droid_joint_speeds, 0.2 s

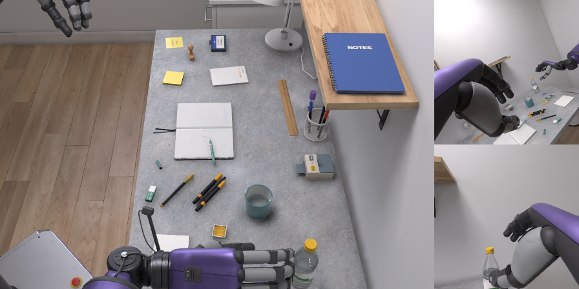R joints -39 67 3 129 -41 -80 147, 587 -772 977, 83 -28 -49, 8 -81 59, 107, tips 27 15 218, 37 149 219, 7 149 219, -22 150 213, -48 153 191. L joints 41 25 -14 105 96 -80 -26, 681 116 1165, -7 -61 -79, -26 77 -58, 51, tips 26 -43 218, 42 -121 219, 11 -121 219, -17 -70 115, -38 -68 104. Torso joints 509. Camera 137 -1058 1995, 46 46 -76, 70 -71 -1

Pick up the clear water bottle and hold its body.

[0.28, -0.62, -0.26, -0.28, -0.45, 0.16, 1.04, 0.36, 0.000, 0.000, 0.000, 0.000, 0.000, 0.000, 0.000, 0.000, 0.000, 0.000, 0.000, 0.000, 0.000, 0.000, 0.000, 0.04, 0.02, -0.03, 0.07, -0.02, -0.08, -0.26, 0.69, 0.000, 0.000, 0.000, 0.000, 0.000, 0.000, 0.000, 0.000, 0.000, 0.000, 0.000, 0.000, 0.000, 0.000, 0.000, 0.002]
